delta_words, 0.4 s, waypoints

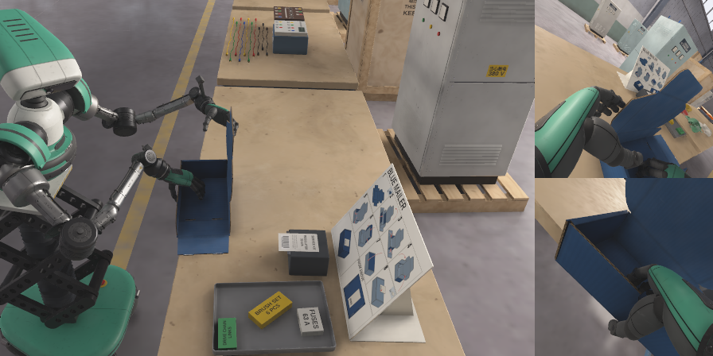R -244 1001 1340, 10 99 4, 94 -11 33, 63, tips 16 15 125, 21 93 125, 5 95 124, -13 91 121, -28 93 108. L -146 841 1532, -5 24 -97, -100 0 6, 79, tips 15 0 124, 21 -94 125, 4 -94 125, -12 -94 121, -27 -95 107. Base. Camera 1012, 2 56 83, 100 -4 0

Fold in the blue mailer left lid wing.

R left 3 down 14 near 2 tipnear 1 tipleft 3 open 23t499481499i500506499m499499502r500507500l500505498 L left 56 down 1 near 15 ccw 3 tipleft 1 open 1t500500500i500500500m500500500r500500500l500500501 B500500500
